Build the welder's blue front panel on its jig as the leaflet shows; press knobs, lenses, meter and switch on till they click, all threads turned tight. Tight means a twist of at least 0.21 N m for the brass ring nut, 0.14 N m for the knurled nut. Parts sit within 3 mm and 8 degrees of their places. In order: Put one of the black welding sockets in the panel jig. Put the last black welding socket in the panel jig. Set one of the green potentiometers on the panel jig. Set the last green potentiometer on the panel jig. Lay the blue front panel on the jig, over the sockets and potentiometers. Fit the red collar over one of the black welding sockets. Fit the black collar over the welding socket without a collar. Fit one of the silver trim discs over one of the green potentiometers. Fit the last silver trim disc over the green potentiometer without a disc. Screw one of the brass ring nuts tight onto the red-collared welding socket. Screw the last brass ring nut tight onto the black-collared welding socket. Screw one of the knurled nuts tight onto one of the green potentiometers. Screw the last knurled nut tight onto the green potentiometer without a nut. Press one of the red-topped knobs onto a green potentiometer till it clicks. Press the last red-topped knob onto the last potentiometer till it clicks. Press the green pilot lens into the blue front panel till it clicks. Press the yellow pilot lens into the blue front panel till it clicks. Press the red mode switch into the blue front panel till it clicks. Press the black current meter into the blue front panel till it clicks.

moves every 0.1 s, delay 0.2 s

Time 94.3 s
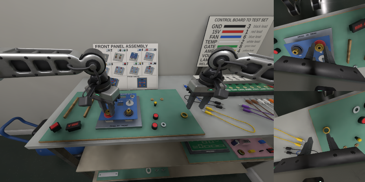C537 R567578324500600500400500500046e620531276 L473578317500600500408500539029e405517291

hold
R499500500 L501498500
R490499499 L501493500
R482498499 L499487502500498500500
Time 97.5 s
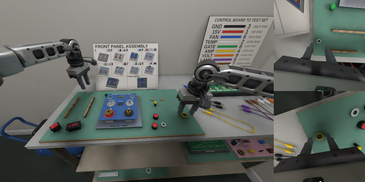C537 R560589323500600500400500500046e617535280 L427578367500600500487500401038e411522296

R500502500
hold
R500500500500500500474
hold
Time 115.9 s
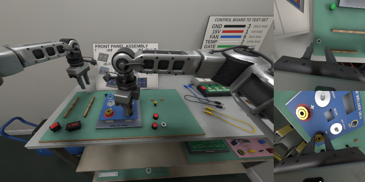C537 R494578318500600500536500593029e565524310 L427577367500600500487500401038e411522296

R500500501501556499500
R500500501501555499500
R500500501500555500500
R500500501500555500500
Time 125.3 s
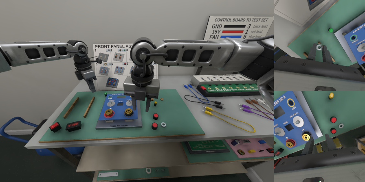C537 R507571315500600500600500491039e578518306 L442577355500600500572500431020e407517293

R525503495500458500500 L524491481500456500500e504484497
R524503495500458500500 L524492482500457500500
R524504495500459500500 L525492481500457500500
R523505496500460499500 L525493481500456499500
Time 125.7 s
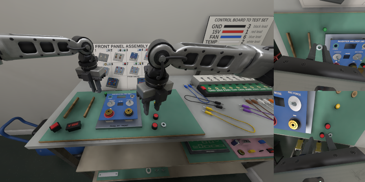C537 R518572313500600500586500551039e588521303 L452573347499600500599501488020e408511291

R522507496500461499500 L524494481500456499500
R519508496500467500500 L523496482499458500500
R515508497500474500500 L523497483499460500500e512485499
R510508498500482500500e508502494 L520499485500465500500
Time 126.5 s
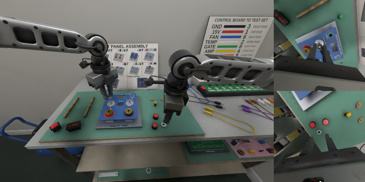C537 R532578311500600500523500597039e602527295 L470570333500600500554500584020e414500290

hold
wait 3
L500501501
L500503501500499500500
L500505500
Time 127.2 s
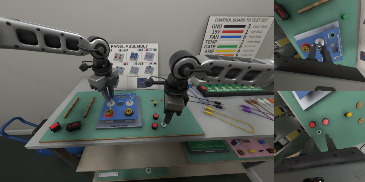C537 R532578310500600500523500597039e602527295 L471572332500600500549500587020e415500290

L500505500
L500505500
L500506500
L500506500
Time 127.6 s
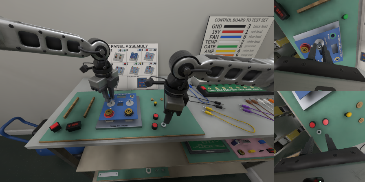C537 R532578310500600500523500597039e602527295 L471573332500600500549500587020e415500290

L500506500
L500505500
L500505500
L500505500
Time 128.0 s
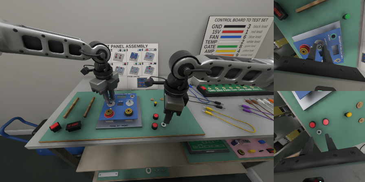C537 R532578310500600500523500597039e602527295 L471576332500600500549500587020e415501291

L500505500
hold
hold
L500500500500512500500
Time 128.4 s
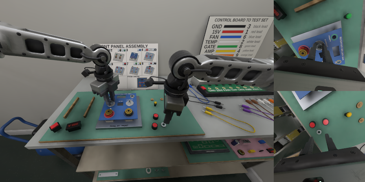C537 R532578310500600500523500597039e602527295 L471578332500600500549500587020e416502292

L500500500500525500500
L500500500500539500500
L500500500500549499500
L500500500500554499500
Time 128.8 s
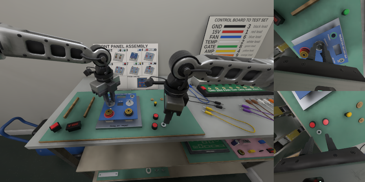C537 R532578310500600500523500597039e602527295 L471578332500600500559500581020e415503292

L500500501500555500500e497507502
L500500501500555500500
L500500501500556500500
L500500501500556500500
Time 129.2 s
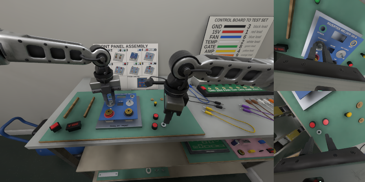C537 R532578310500600500523500597039e602527295 L471578332500600500599500513020e413507293

L500500501501556500500
L500500500500555499500e497506500
L500500500500555499500
L500500500500556500500
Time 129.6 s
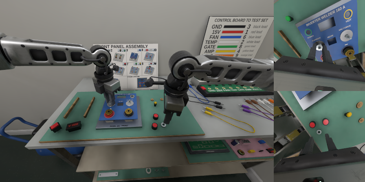C537 R532578310500600500523500597039e602528295 L471578332500600500577500436020e412512294

L500500500500556500500
L500500500500555500500e499505501
L500500501500555500500
L500500500500556500500
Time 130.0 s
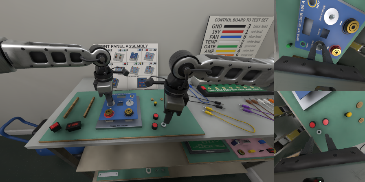C537 R532578310500600500523500597039e602527295 L471578332500600500506500400020e411514294

L500500500500556500500
L500500500500556500500e499504501
L500500500500556500500
L500500500500555500500
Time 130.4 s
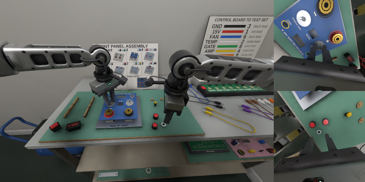C537 R532578310500600500523500597039e602527295 L471578332500600500431500428020e410517294

L500500500500555500500
L500500500500556500500e500505501
L500500500500554500500
L500500500500544500500
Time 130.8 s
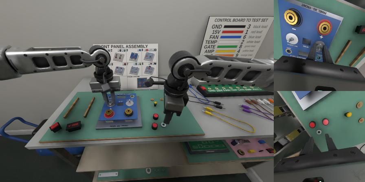C537 R532578310500600500523500597039e602528295 L471579332500600500400500501020e409520295

L500500500500531500510
L500500500500507500500
L500500500500483500500e502495500
L500500500500462500500
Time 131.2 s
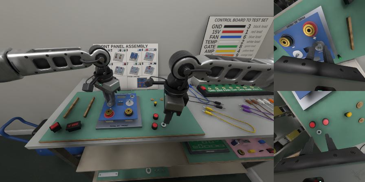C537 R532578310500600500523500597039e602527295 L471578332500600500421500561030e409521295

L500500500500450500500
L500501500500446500500
L500500500500445500500
L500500500500445500500e502492499
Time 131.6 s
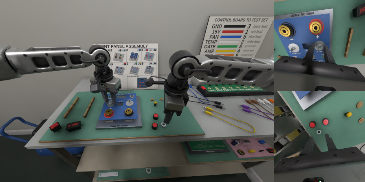C537 R532578310500600500523500597039e602527295 L471578332500600500404500529030e409519295

L500500500500445500500
L500500500500445500500
L500500500500445500500
L500500500500445500500
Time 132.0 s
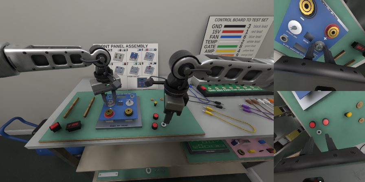C537 R532578310500600500523500597039e602527295 L471578332500600500419500442030e410517294

L500500500500445500500e502492499
L500500500500445500500
L500499500500444500500
L500500500500444500500
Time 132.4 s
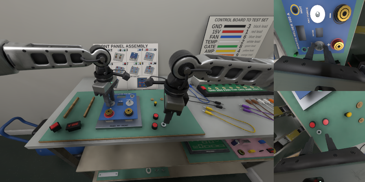C537 R532578310500600500523500597039e602527295 L471578332500600500486500401030e411515294

L500500500501445500500e502491498
L500500500500445500500
L500500500500445500500
L500500500500445500500
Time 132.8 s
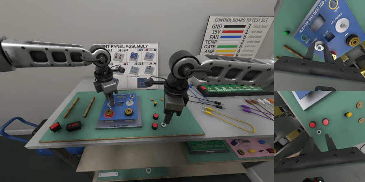C537 R532578310500600500523500597039e602527295 L471579332500600500563500422030e411512294

L500500500500445500500e504490498
L500500500500445500500
L500499500500445500500
L500500500500445500500
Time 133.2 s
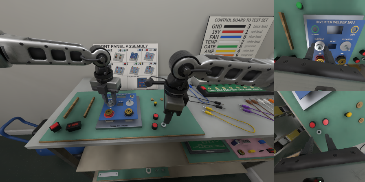C537 R532578310500600500523500597039e602527295 L471579332500600500600500492030e413509293

L500500500500445500500
L501500500500445500500e507488498
L500500499500445500500
L500500500500445500500
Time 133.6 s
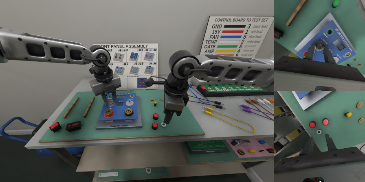C537 R532578310500600500523500597039e602527295 L471578332500600500574500567030e414505292

L500500500500446500500
L500500500500456500500
L500500500500468500500
L500500500499483500500
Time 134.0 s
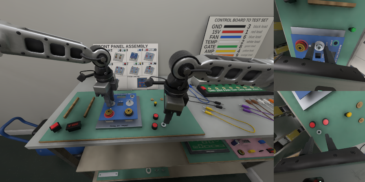C537 R532578310500600500523500597039e602527295 L471579332500600500513500599030e417500291

hold
L500500500
hold
L500500500500502500480
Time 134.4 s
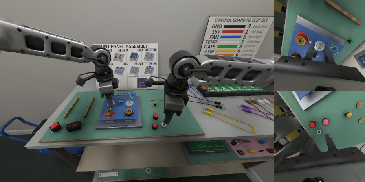C537 R532578310500600500523500597039e602527295 L471578332500600500473500596030e418499291

L500500500500511500500
L500500500500523500500
L499500500500538500500
L499500500500549500500
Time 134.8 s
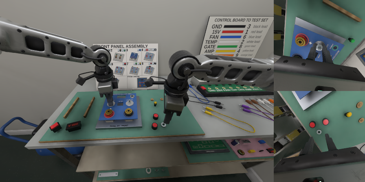C537 R532578310500600500523500597039e602527295 L471578332500600500484500599020e417499291

L500500500501553500500e495508502
L500500501500554500500
L500500501500555500500
L499500501500555500500
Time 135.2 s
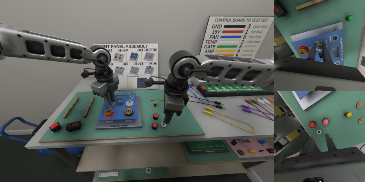C537 R532578310500600500523500597039e602528295 L471579332500600500552500585020e415503292

L500500501501555500500
L500500501501555500500e497507501
L500500501500555499500
L500500501500555499500
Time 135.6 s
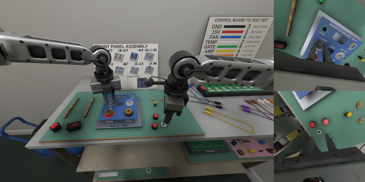C537 R532578310500600500523500597039e602528295 L471579332500600499595500531020e413507293

L500500501500555500500
L500500501501555500500e498505501
L500500501500554500500
L500500501500555500500
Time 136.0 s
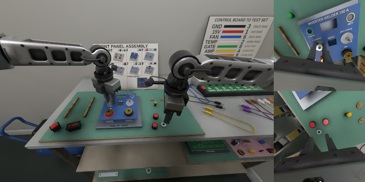C537 R532578310500600500523500597039e602527295 L471578332500600499582500443020e412511294

L500500501500555500500
L500501500500555499500
L500501500500555499500e498504500
L500500500500555500500
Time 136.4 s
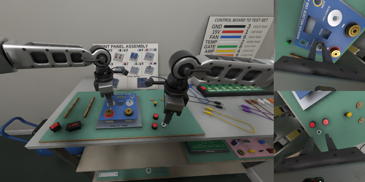C537 R532578310500600500523500597039e602527295 L471579332499600500526500403020e411514294

L500501500500555500500
L500501500500555500500
L500501500500555500500
L500501500500555500500e500504501
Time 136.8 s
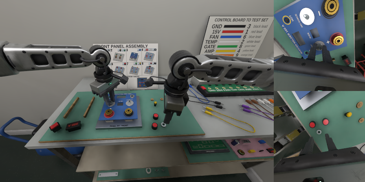C537 R532578310500600500523500597039e602527295 L471578332500600500440500420020e410516294

L500501500500554500500
L500501500500554500500
L500501500500555500500
L500501500500553500500
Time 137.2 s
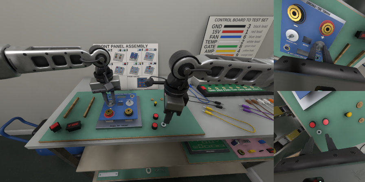C537 R532578310500600500523500597039e602527295 L471578332500600500401500488020e409518295

L500501500500544500500e501501501
L500501500500530500510
L500501500500506501500
L500500500500483500500
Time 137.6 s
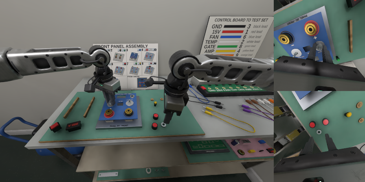C537 R532578311500600500523500597039e602528295 L471579332501600500416500555021e409521295

L500499500500463500500
L500499500500451500500
L500500500500446500500
L500500500500445500500e501493499
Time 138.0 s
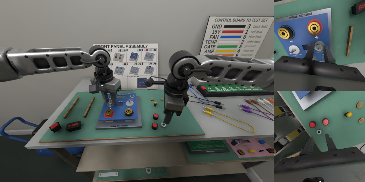C537 R532578310500600500523500597039e602528295 L471579332500600500406500535030e409520295

L500500500500444500500
L500500500500444500500
L500500500500445500500
L500500500500445500500e502492499
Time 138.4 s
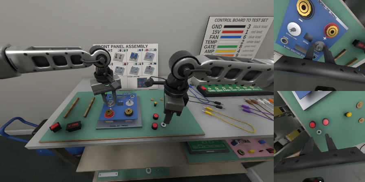C537 R532578310500600500523500597039e602528295 L471579332500600500415500447030e410518295

L500500500500445500500
L500500500500445500500
L500500500500445500500
L500499500500445500500e502492498
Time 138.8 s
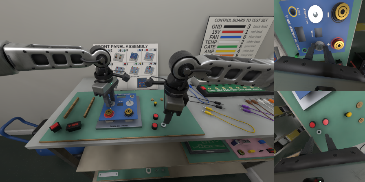C537 R532578310500600500523500597039e602528295 L471579332500600500480500402030e410516294

L500500500500445500500
L500500500500445500500
L500500500500444500500
L500500500500444500500e503491499
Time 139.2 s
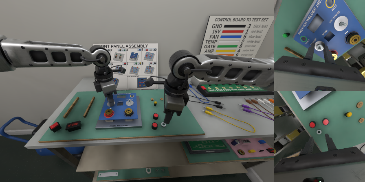C537 R532578310500600500523500597039e602527295 L471578332500600500549500413030e411513294

L500500500500445500500
L501500500500445500500
L500500500500445501500
L500500500500445501500
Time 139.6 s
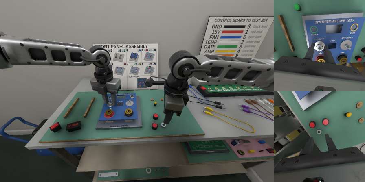C537 R532578311500600500523500597039e602528295 L471579332500600500599500486030e412510293

L500500500500445500500e505488497
L500500500500445500500
L500499500500445500500
L500500500500445500500
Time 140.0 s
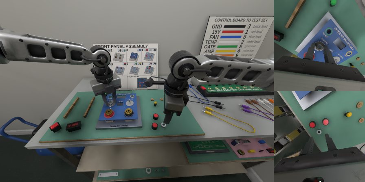C537 R532578310500600500523500597039e602527295 L471579332500600500578500562030e414506292

L500500500500445500500
L500500500500447500500
L500500500500456500500
L500500499500468500500
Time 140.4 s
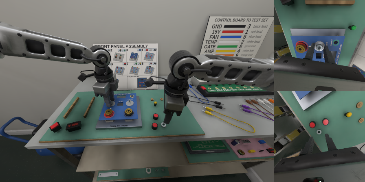C537 R532578310500600500523500597039e602527295 L471579332500600500509500600030e416502291

L500500500500483500500
L500500500500494500500
L500500500
hold
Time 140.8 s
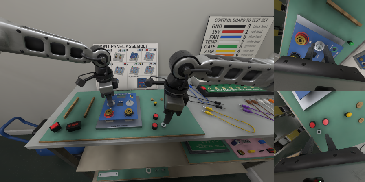C537 R532578310500600500523500597039e602527295 L471579332500600500470500595030e417499291

L500500500500503500480
L500500500500512500500
L500500500500523500500
L500500500500538500500e497506502
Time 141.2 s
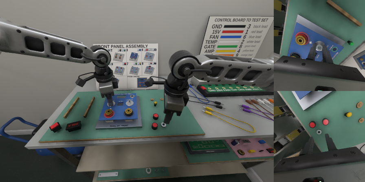C537 R532578310500600500523500597039e602527295 L471579332500600500471500596021e417499291

L500500500500549500500
L500500500500554500500
L500500500500555500500
L500500500500555500500
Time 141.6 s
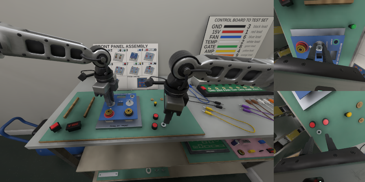C537 R532578310500600500523500597039e602527295 L471579332500600500531500595021e416502291

L500500501500556500500
L500500501500556500500e498507502
L500500501500555500500
L500500500500555500500
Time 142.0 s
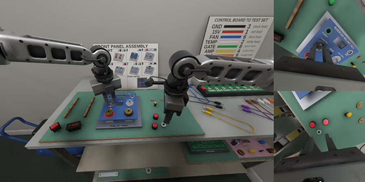C537 R532578310500600500523500597039e602527295 L471579332500600500586500551021e413507293

L500500500500555500500
L500500500500555499500
L500500501500556499500e497507501
L500500501500556500500
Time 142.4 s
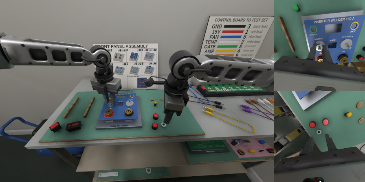C537 R532578310500600500523500597039e602527295 L471579332500600499596500473021e412510293

L500500501501555500500
L500501501500555500500
L500501500500555500500e498504500
L500501500500555500500
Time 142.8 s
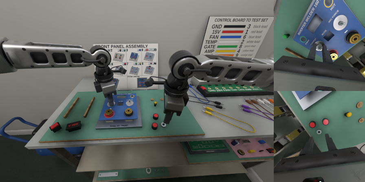C537 R532578311500600500523500597039e602527295 L471579332500600500546500411021e411514294

L500501500500556499500
L500501501500556500500
L500501501500555500500
L500501500500555500500e499502500
